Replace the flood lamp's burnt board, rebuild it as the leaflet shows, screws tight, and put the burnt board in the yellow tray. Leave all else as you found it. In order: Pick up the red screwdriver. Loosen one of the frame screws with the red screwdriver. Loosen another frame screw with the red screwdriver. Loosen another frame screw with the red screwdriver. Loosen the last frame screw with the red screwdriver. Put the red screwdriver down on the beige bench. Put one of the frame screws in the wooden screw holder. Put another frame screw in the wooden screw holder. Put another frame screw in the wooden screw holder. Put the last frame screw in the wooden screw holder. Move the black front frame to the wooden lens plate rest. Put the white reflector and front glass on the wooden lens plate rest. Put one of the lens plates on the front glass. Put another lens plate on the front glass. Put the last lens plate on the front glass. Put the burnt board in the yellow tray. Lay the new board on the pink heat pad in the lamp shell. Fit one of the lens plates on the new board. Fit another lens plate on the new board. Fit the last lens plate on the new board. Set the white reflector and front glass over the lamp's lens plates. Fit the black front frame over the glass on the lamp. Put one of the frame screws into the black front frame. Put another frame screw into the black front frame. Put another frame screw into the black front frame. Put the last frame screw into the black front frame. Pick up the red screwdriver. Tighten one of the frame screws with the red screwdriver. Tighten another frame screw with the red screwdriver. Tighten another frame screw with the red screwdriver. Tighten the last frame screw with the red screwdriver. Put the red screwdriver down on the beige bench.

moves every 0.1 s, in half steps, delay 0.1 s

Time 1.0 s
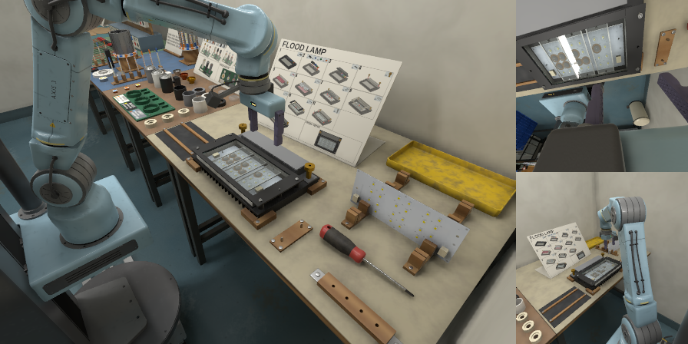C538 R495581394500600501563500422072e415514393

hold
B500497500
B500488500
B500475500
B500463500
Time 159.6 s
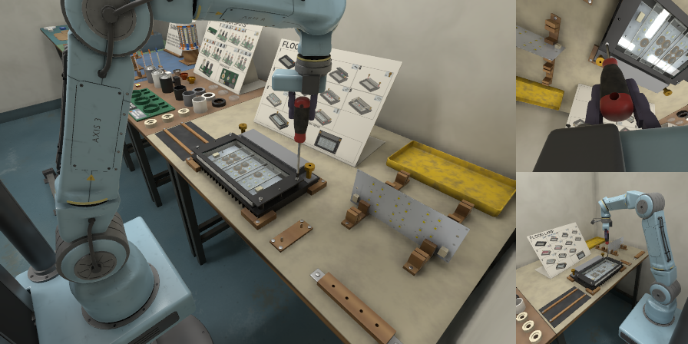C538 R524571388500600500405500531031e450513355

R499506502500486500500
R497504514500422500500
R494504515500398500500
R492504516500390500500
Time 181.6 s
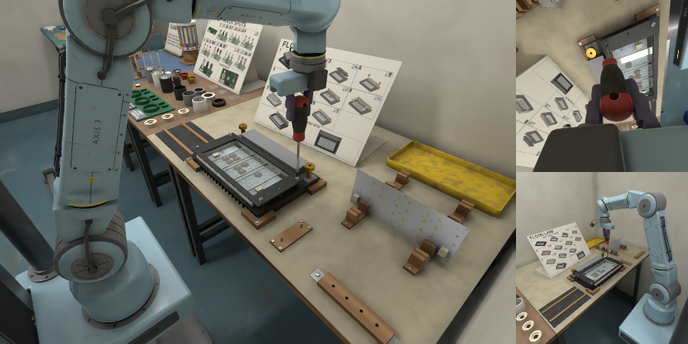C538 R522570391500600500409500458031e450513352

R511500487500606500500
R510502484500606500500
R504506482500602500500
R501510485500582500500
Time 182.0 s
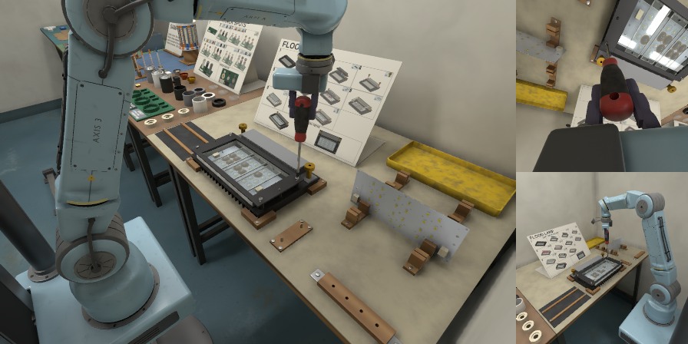C538 R524571387500600500407500537031e450513354

R500508500500504500500
R498504512500430500500
R496504518500398500500
R492504516500394500500
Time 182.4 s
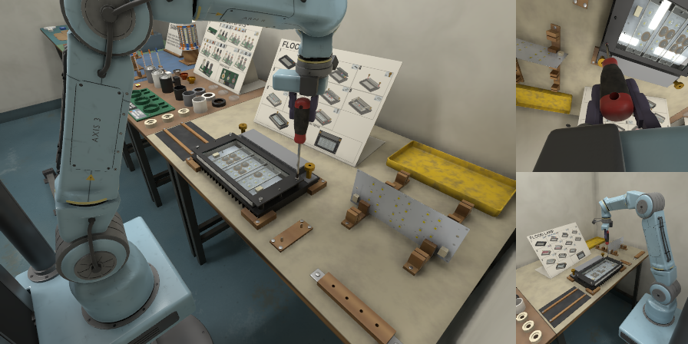C538 R524571388500600500403500526031e450513355

R491504514500392500500
R488504510500392500500
R486504510500392500500
R483504505500392500500
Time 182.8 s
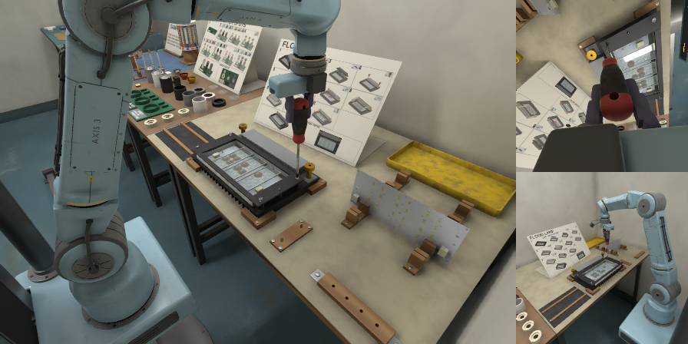C538 R521571391500600500414500449031e450513353

R484504503500392500500
R484504498500394500500
R484504496500394500500e492496480
R486504493500398500500
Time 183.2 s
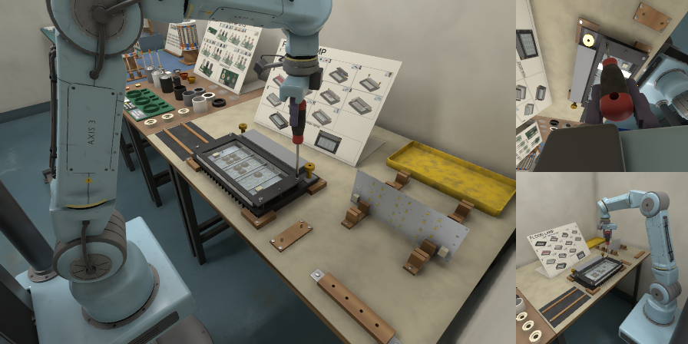C538 R517571391500600500476500403031e448512351

R489504490500400500500
R491504488500400500500
R492504486500400500500
R495504485501400498500
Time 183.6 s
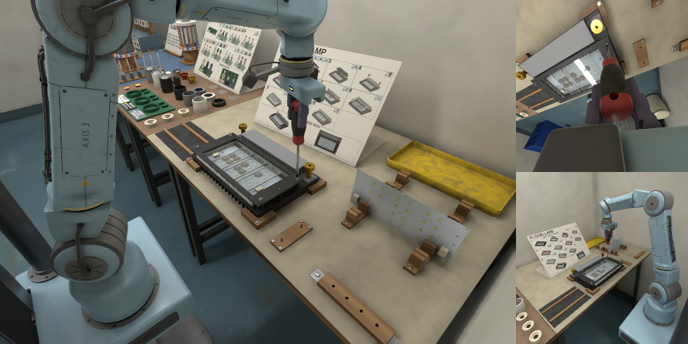C538 R515571388499600500549500413031e446511347

R499504485501404498500
R501504485500404500500
R503504486500404500500
R506504485500404500500
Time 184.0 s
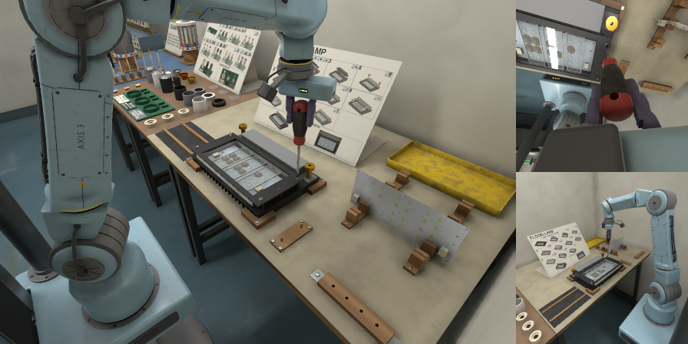C538 R515571385500600500594500467031e445510345

R509504486500402500500
R512504490500402500500
R514504490500402500500
R515504493500402500500
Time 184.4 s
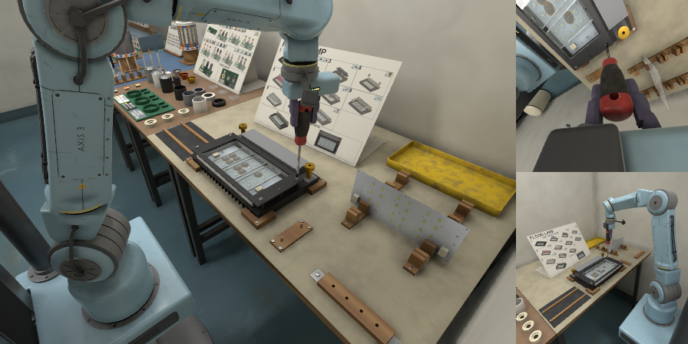C538 R517571382500600500593500538031e446510343

R517504495500402500500
R513504499500418500500
R507504498500458500500
hold
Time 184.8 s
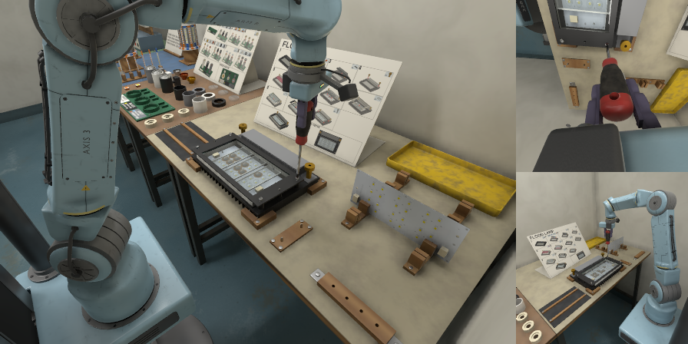C538 R520571381500600500553500585031e449511342

R500504500500496500500
hold
hold
R500490500
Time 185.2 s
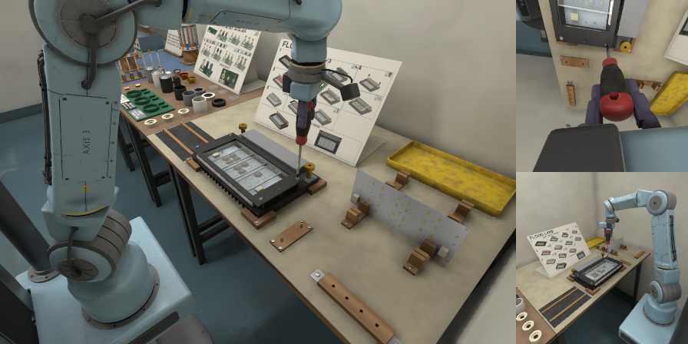C538 R520571381500600500552500586031e450511342

R501478498
R505476491498500495500
R513482477495504492500
R524498453489508483500
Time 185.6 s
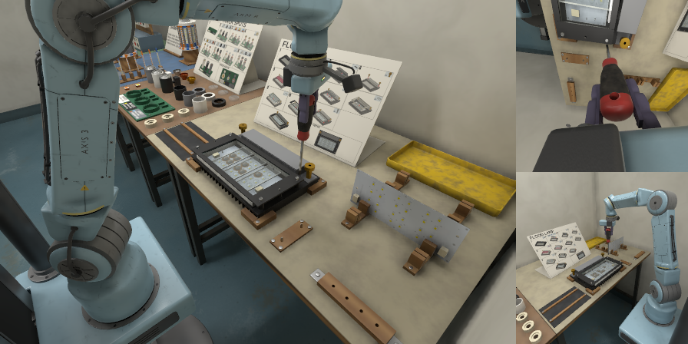C538 R521567380502600499552500585031e449511341

R536514430484512475500
R546528410478514468500
R552538400473516464500
R553544396471516464500
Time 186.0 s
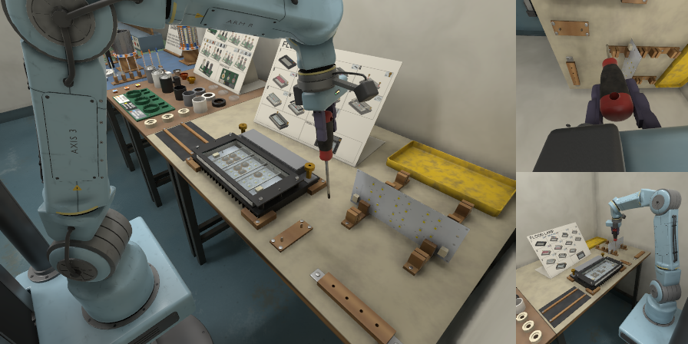C538 R529571363521596484560500580031e445510340

R551546397470516466500
R547550400471514468500e521506491
R545554406473514469500e531510490
R540554419475512474500
